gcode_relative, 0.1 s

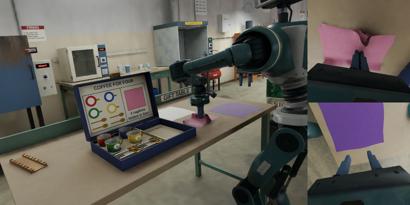R 361 -305 144, 1 10 -99, 100 -4 1, 50. L 414 116 28, 1 0 -100, 4 100 0, 3. Base. Camera -376 1125 449, 75 -62 -24, -66 -75 -10

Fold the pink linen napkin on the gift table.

T2 G91 G1 X-0.3 Y-0.7 Z5.2 A0.0 B0.0 C0.0 S0.1
